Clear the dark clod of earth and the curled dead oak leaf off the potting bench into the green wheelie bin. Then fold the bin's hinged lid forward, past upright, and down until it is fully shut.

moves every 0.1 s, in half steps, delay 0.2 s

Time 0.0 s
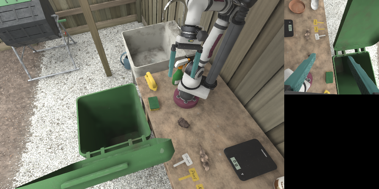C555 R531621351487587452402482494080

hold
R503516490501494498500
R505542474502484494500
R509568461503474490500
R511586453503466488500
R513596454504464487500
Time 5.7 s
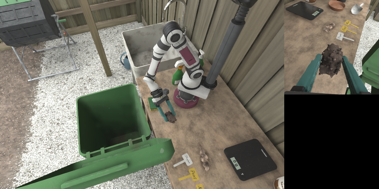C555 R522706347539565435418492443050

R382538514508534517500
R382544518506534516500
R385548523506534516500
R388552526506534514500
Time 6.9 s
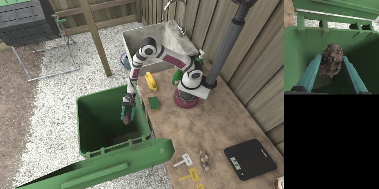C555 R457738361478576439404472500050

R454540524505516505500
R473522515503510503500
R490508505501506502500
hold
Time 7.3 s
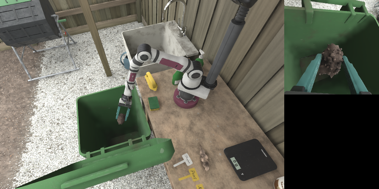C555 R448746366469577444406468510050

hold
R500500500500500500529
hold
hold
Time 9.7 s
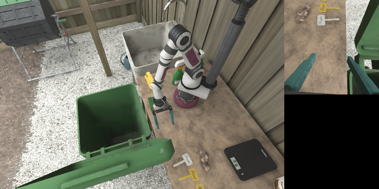C555 R529717334524581447405508469079

R584506416493492496500
R582504417492494498500
R579502427492498500500
R574502436491500504500
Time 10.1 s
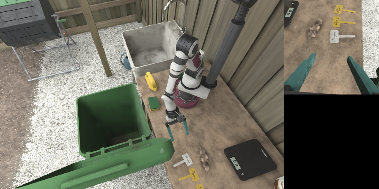C555 R544718319528580446407509464079

R571502448491502504500
R569504455493502504500
R562504466495502505500
R555506476495504505500
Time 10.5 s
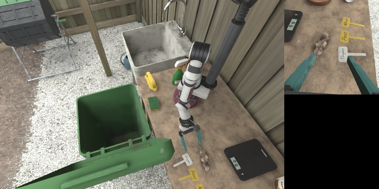C555 R560719307525578442407504465079

R548510485495504503500
R540510491497502503500
R524506495
hold
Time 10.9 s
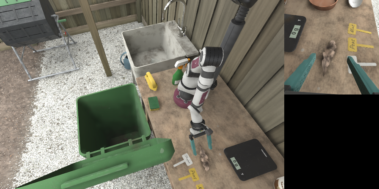C555 R571721304521577440406499467079

hold
hold
R503524488500500500480
R509548476
R510554474
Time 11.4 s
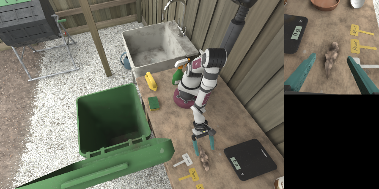C555 R571721303521577439406500467079

R509548476
R505540481
R504530485
R503518490
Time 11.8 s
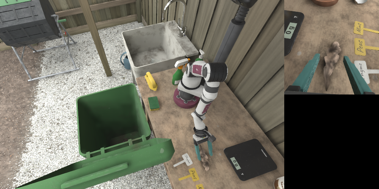C555 R573733297521577440406500467059

hold
R500500500
hold
R500500500501500498477
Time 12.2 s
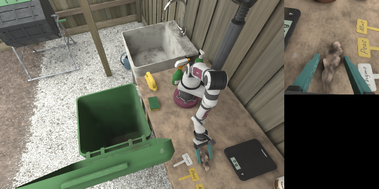C555 R573735296521577440406499467059

hold
hold
hold
hold
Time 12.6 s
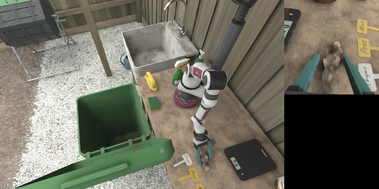C555 R573735296522577440406500467044

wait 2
R500498500500500500495
hold
R500500500
hold
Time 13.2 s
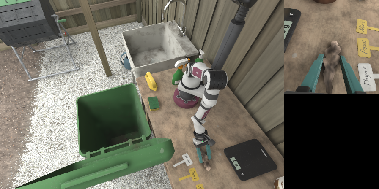C555 R573735296522577440406500467040

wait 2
R496474501497500497500
R489444501494502492500
R480420505493502490500
R471406508493502488500
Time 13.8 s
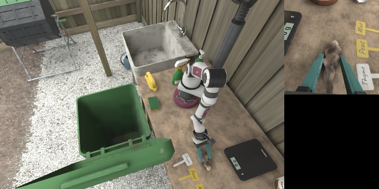C555 R572728296524574438405503468040

R458406515494504486500
R448416521496506484500
R440434529498508485500
R431450538502510486500
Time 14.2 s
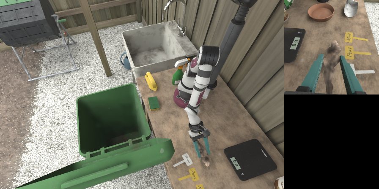C555 R564711299529570434405510470040

R424466547506512487500
R417480557509514490500
R414492569511516491500
R416502576512518493500
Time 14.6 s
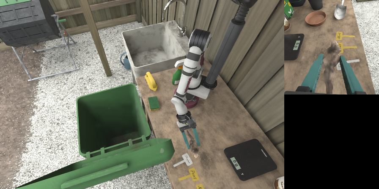C555 R548702309530568433405520478040

R417508580514520494500
R417514580514524496500
R413520579512526495500
R412524575511530497500
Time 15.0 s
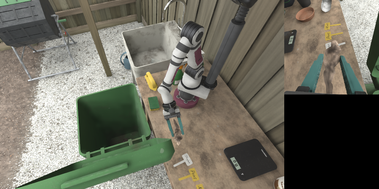C555 R531703325524572435404526494040

R406528569511534499500
R401532561508536502500
R397536556505536504500
R396538551507538506500
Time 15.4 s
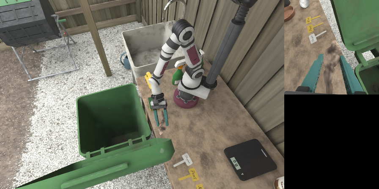C555 R508709341509575435406528520040

R395542547506538508500
R396546545504538507500
R396550545504538507500
R398554544505538505500
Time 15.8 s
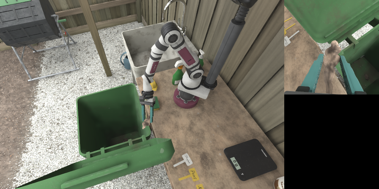C555 R490717349492576436412525541040

R401560542505536505500
R403562541505536505500
R407564540505536505500
R412564537502534507500
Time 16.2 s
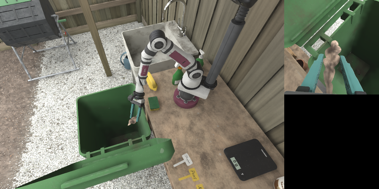C555 R469729357474577442425522562040

R424562534502532507500
R432556533503528505500
R442546529505524504500
R454538524503520503500
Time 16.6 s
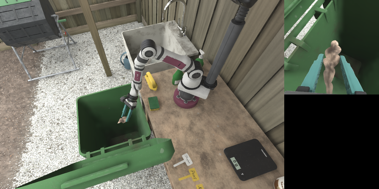C555 R453742364460577450439519577040

R473524513501512502500
R490510505501506502500
hold
hold
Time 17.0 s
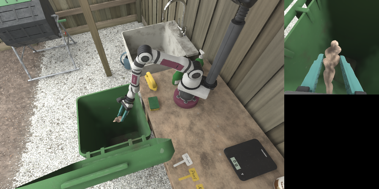C555 R446747367454577455446517583040

R500500500500500500539
hold
hold
hold
hold
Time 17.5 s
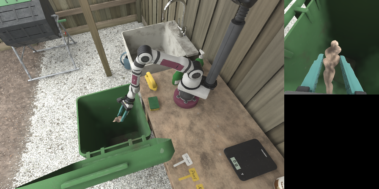C555 R446747367454577455447517583053

hold
R499494498500498500500
R498468485498494499500
R496438470496490501500
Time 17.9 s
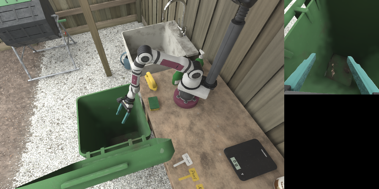C555 R446747367454577455447517583079

R495412459493488502500
R497400453493486502500
R500394450493484502500
R500392450493484502500
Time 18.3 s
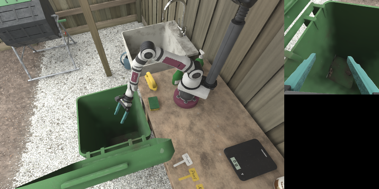C555 R446732361457575450441518578079

R502392449495484505500
R504394449495484505500
R506394450495486503500
R508394450497486503500
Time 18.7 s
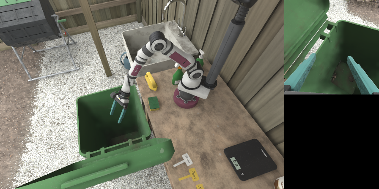C555 R446710350460572443432519571079

R510394449496488505500
R512394449499488504500
R512394449499488504500
R515394448499490504500
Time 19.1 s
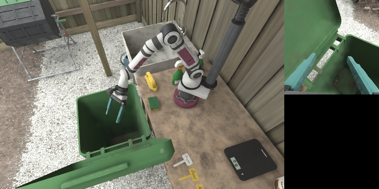C555 R448687340464570438425518564079

R519396449500492506500
R521398450500492506500
R521400450501492504500
R523400448503492505500
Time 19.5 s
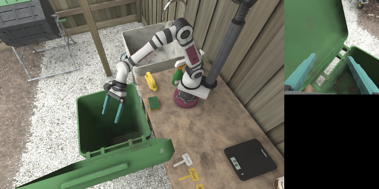C555 R452665329465569437421514559079

R527400448502494507500
R530400446502494507500
R532402447502496509500
R534404445504496509500
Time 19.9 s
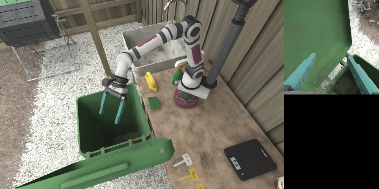C555 R457644318465569437418510556079

R537408442504496509500
R540410441504498509500
R543416435505500512500
R547424430504502514500
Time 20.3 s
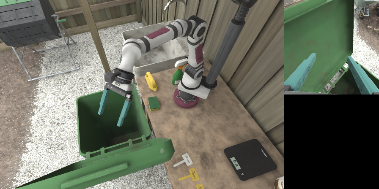C555 R466621305461569439416501554079

R549436423506502514500
R551452415508504517500
R552476407510506517500
R546498403512506518500
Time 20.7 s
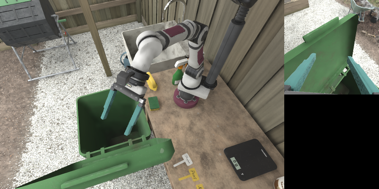C555 R475608292454568443417491556079

R530522409512508518500
R509538419510508517500
R480544440507504512500
R456542465
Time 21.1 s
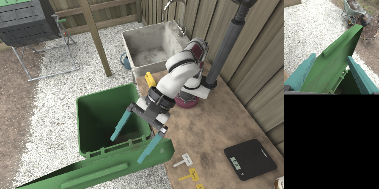C555 R484609273442566452423476559079

R447534481501500502500
R453524491
R472512496
hold
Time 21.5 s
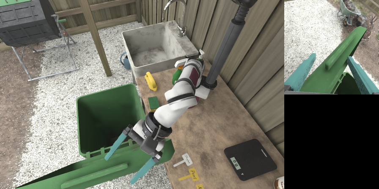C555 R476617266439565454425471560079

hold
hold
R493494523499504496472
R486490548496508491500
